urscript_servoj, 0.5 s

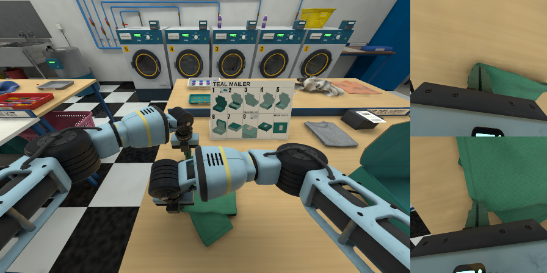R joints 100 -1 -94 97 -111 92 99, 385 84 18, 10 -4 -99, 0 -100 4, 3. L joints 107 13 -94 63 -93 79 -130, 604 77 21, 0 -4 -100, 0 -100 4, 3. Torso joints 419. Base. Head 0 42. Camera 191 0 513, 74 0 -67, 0 -100 0
servoj([1.7450, -0.0207, -1.6360, 1.6854, -1.9427, 1.5996, 1.7193]) # right
rq_move(249) # right
servoj([1.8633, 0.2336, -1.6395, 1.0981, -1.6272, 1.3792, -2.2694]) # left
rq_move(249) # left
set_torso([0.419])
set_base([0.000, 0.000, 0.0000])
set_head([-0.0014, 0.7336])

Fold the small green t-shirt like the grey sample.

servoj([1.7718, -0.0069, -1.6065, 1.7181, -1.9128, 1.6293, 1.7269]) # right
rq_move(250) # right
servoj([1.8922, 0.2337, -1.6274, 1.1135, -1.6129, 1.4092, -2.2571]) # left
rq_move(255) # left
